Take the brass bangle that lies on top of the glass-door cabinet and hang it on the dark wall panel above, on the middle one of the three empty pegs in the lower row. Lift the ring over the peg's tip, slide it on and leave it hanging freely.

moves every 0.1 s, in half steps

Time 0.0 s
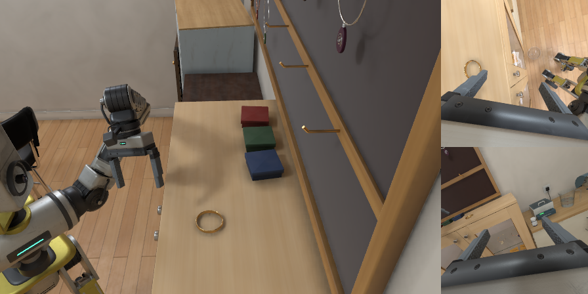C538 R368670310599511493491517402110e284729317 L449661418516590459410530531110e431656497

hold
L514500497499494502500
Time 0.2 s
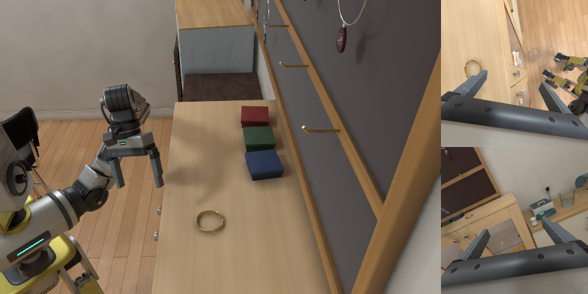C538 R368670310599511493491517402110e284729317 L449661418516590459410530531110e431656497

L535500494498484504500
L552500490498476505500
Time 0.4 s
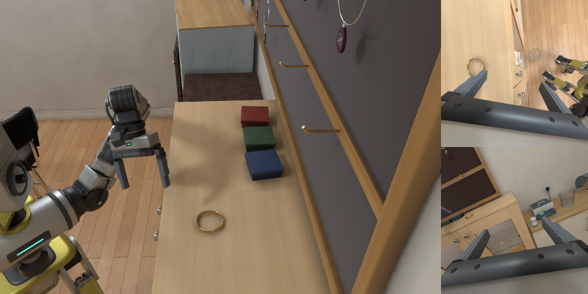C538 R368670310599511493491517402110e284729317 L454661417518590460407529524110e431656496

L561500490496470509500
L564502489496468509500
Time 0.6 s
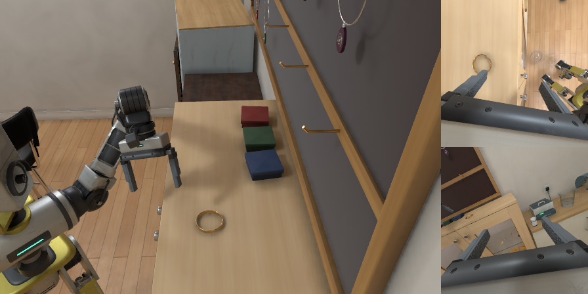C538 R368670310599511493491517402110e284729317 L460661416519590461404525512110e432655494

L562502488496466509500
L558502488494466508500
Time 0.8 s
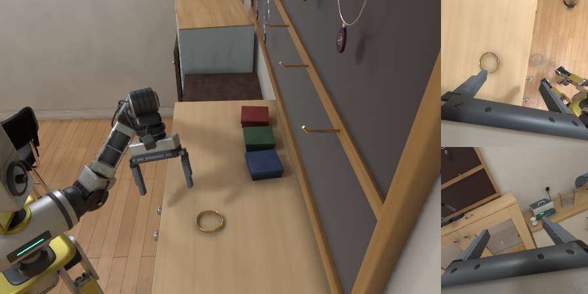C538 R368670310599511493491517402110e284729317 L467662415521590462402522499110e432654491

L555504489495466507500
L552506492497466507500
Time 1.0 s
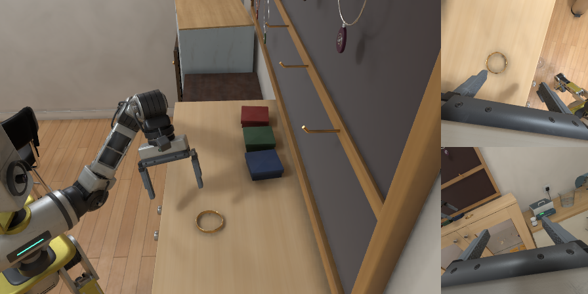C538 R368670310599511493491517402110e284729317 L473662414523590463403519487110e433653488

L545506491496466509500
L541508492494466508500e514500478
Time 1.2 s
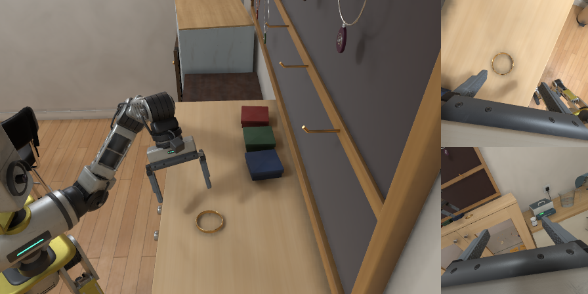C538 R368670310599511493491517402110e284729317 L478663413524591465405515474110e433652485

L536508492494468508500e520506480
L534510493496468509500e515504480
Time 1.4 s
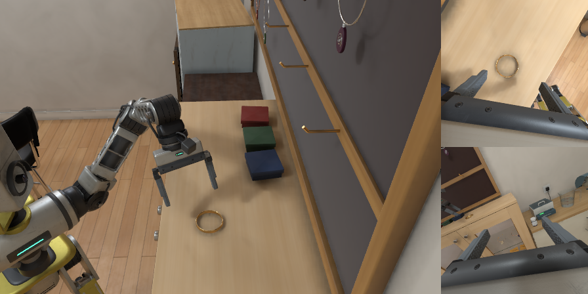C538 R368670310599511493491517402110e284729317 L482664412525591466408511462110e436653483

L529510493496466509500e509500480
L522510494497466507500e507500484
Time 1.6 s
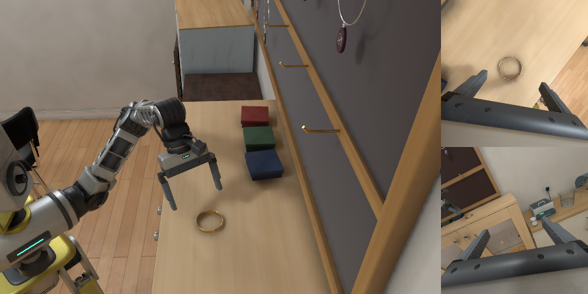C538 R368670310599511493491517402110e284729317 L485665411526591468414508450110e437653481

L518510495497470507500e512506488
L513510495497474507500e510506491
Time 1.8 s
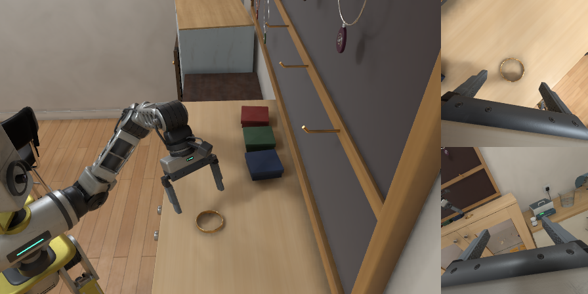C538 R368670310599511493491517402110e284729317 L486666411527592470419505441110e438653479

L510510498498478505500
L507508499498482504500
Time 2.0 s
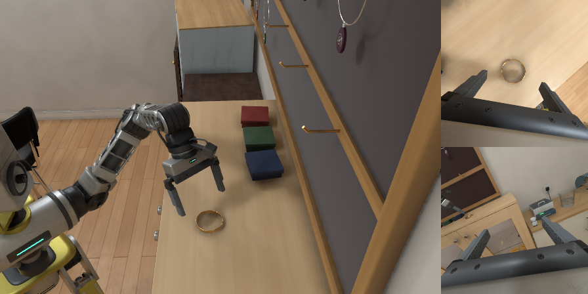C538 R368670310599511493491517402110e284729317 L487667410527592472424503435110e438653478

L504506500498484504500
L503504499498488504500
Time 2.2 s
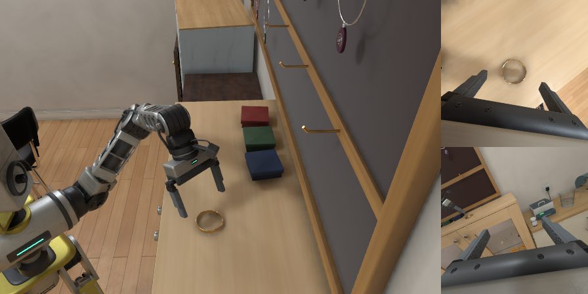C538 R368670310599511493491517402110e284729317 L488668410528592473428501430110e438653478

L501502498
L501502498500498500500
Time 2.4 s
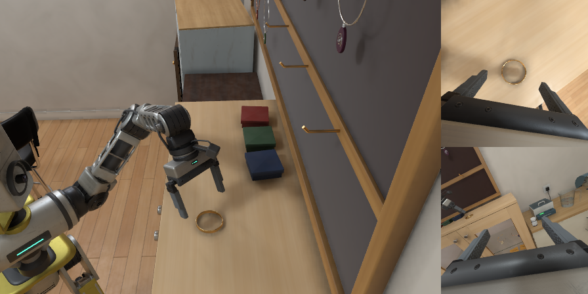C538 R368670310599511493491517402110e284729317 L488668410528592473429500429110e438653477

L500502500500498500500
hold
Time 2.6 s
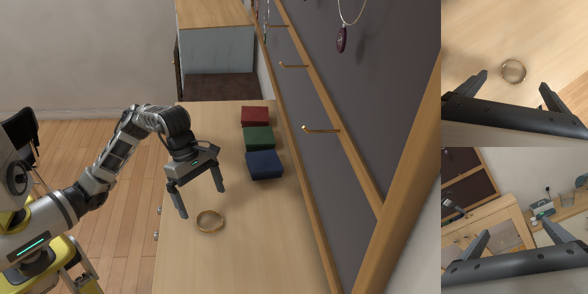C538 R368670310599511493491517402110e284729317 L488668410528592473430501429110e438653477

hold
L501502498500500500491
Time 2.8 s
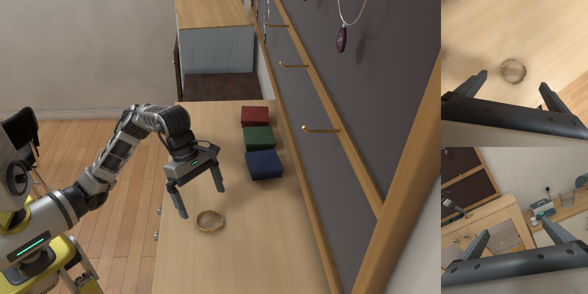C538 R368670310599511493491517402110e284729317 L488668410528592473430500429109e438653478

L507520494e515514506
L514538489498500499490e525524509
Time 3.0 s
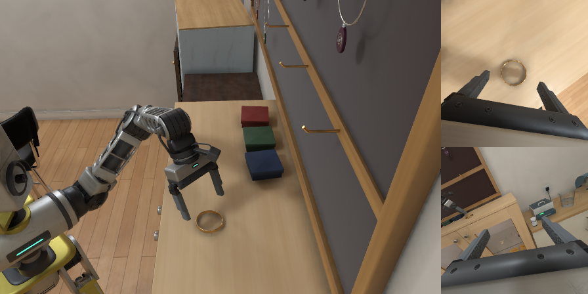C538 R368670310599511493491517402110e284729317 L489671409528592473430500429091e439654478

L516544488e523522508
L512540488
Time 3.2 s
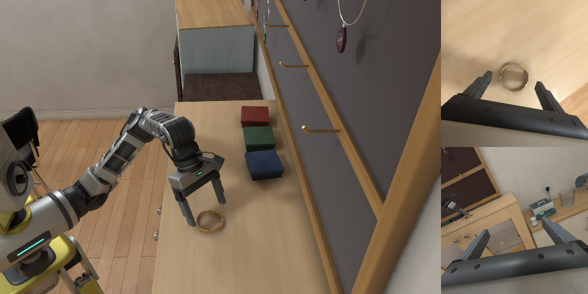C538 R368670310599511493491517402110e284729317 L491676408528592472430500429091e442657479

L508530491
L508524492
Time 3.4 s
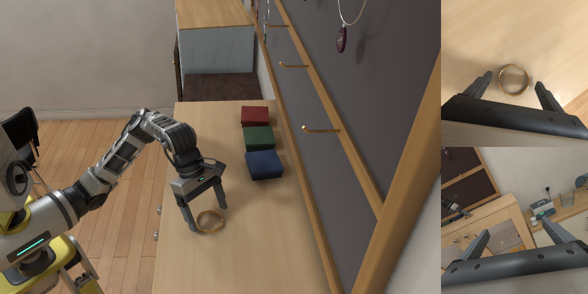C538 R368670310599511493491517402110e284729317 L491679407528592473430500429091e443658479

L504516495
L503510497
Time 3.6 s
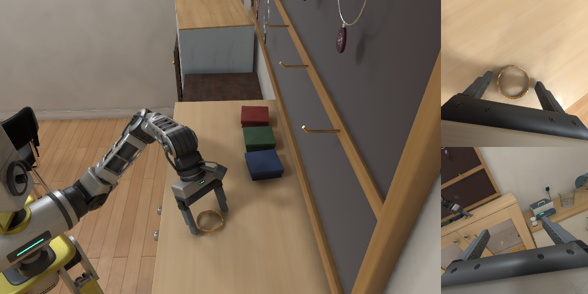C538 R368670310599511493491517402110e284729317 L492680406528592472430500429091e443658479

hold
L500502500
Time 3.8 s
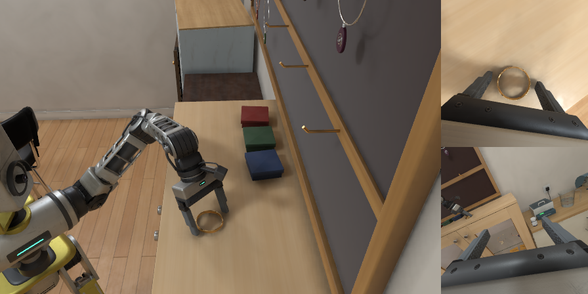C538 R368670310599511493491517402110e284729317 L492681406528592472430500429091e444658479

hold
hold
L500500500499500502472
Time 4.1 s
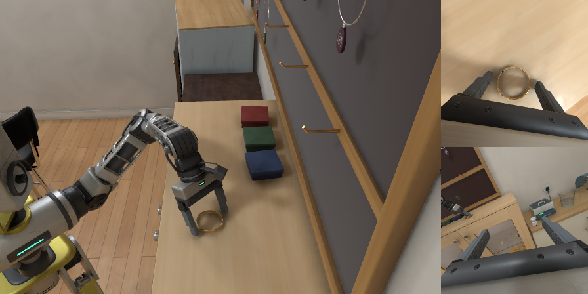C538 R368670310599511493491517402110e284729317 L492681406528592472430500429091e444658479

hold
hold
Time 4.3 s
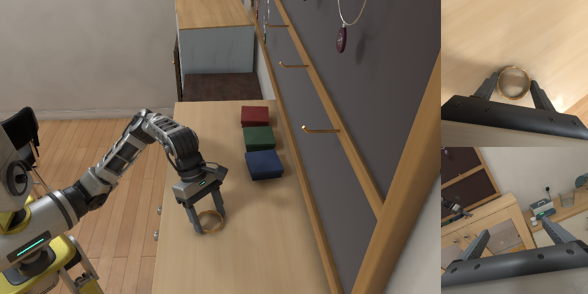C538 R368670310599511493491517402110e284729317 L492681406527592472430499429067e444658479

hold
hold
L500500500500500500495
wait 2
L499478502499498497500
L500454504496494494500
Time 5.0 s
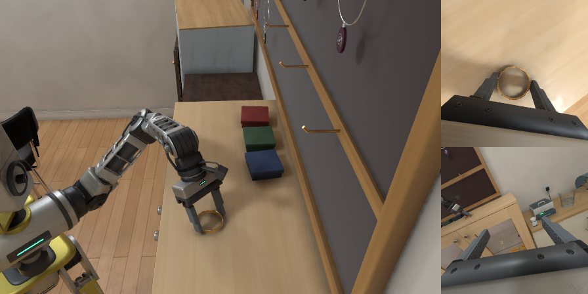C538 R368670310599511493491517402110e284729317 L492679407528592472430500428067e443658479

L500436509490486487500
L503430514486480481500
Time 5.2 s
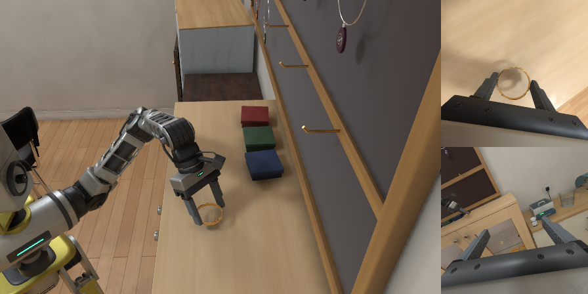C538 R368670310599511493491517402110e284729317 L492673407533590471434500425067e441656479

L505428524485478478500e478488521
L505428528484476476500e487498525
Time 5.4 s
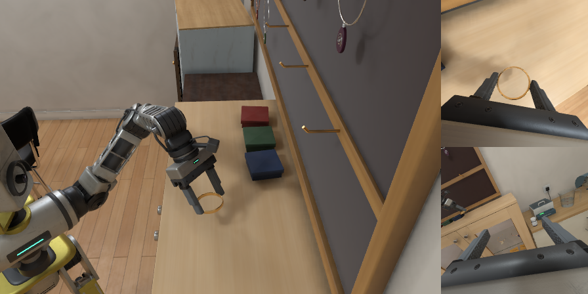C538 R368670310599511493491517402110e284729317 L492665410543585469440501420067e438654481

L507428534484474476500e484498526
L508428541484476478500
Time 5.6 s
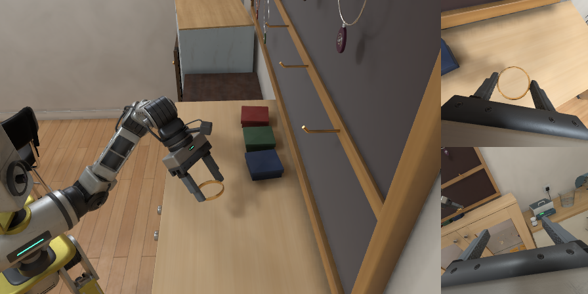C538 R368670310599511493491517402110e284729317 L493657413553578469448501414067e437654484

L509430543484476478500
L510432548484476478500
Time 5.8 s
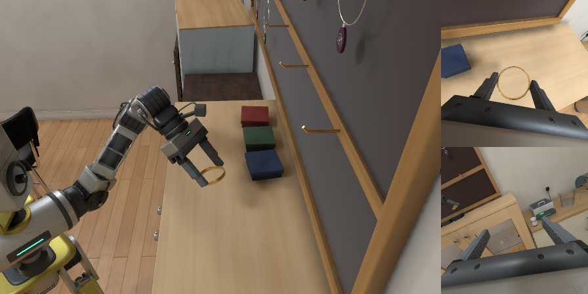C538 R368670310599511493491517402110e284729317 L494649418562572469456499410067e434653487

L511434550486476477500
L513436551486476477500
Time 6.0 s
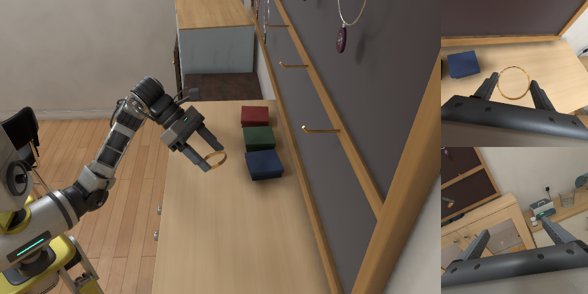C538 R368670310599511493491517402110e284729317 L495642424571564471464497407067e431652489

L512438553484476478500
L514438554484476478500
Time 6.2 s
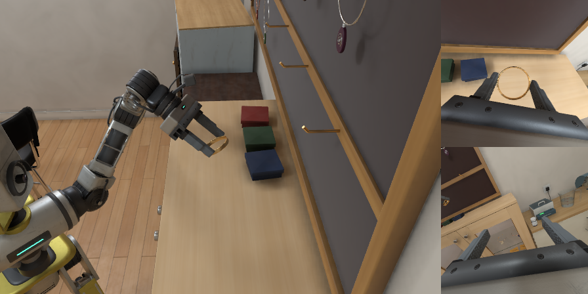C538 R368670310599511493491517402110e284729317 L497635429579556474473494404067e429652492

L515440557484476476500
L515442555484474476500e489502515
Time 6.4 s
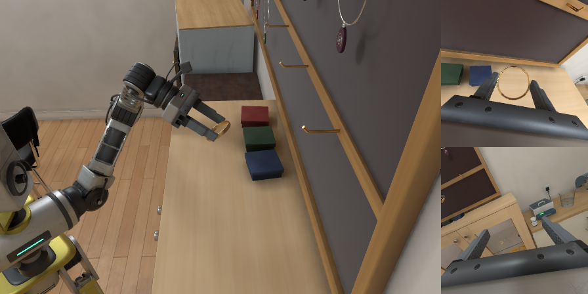C538 R368670310599511493491517402110e284729317 L498628436585547478481490402067e426652494

L516444553484474478500
L517446551484476478500e497504507
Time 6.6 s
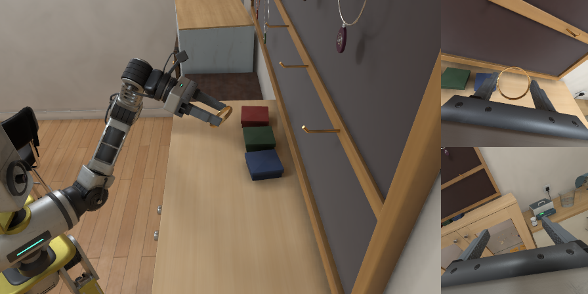C538 R368670310599511493491517402110e284729317 L500622441591539484489485402067e426652495

L517448551484476476500e504506506
L520450550484476478500e503502503
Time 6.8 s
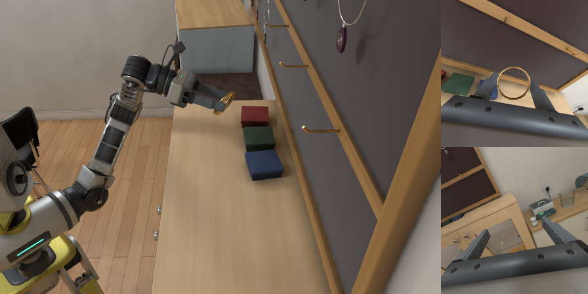C538 R368670310599511493491517402110e284729317 L502616447595530491497480402067e426652496

L520452544485476478500e498496499
L518452538486476477500e496494494
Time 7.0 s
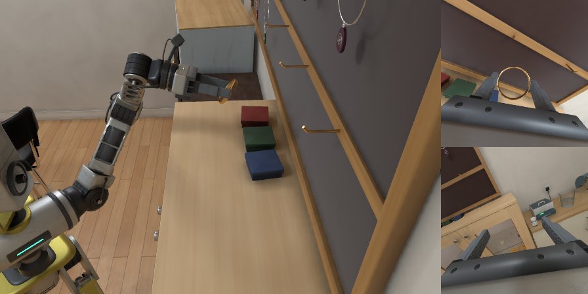C538 R368670310599511493491517402110e284729317 L504611452598522498504474403067e426652495

L519456532484476476500e502498490
L518460528484476478500e511500485
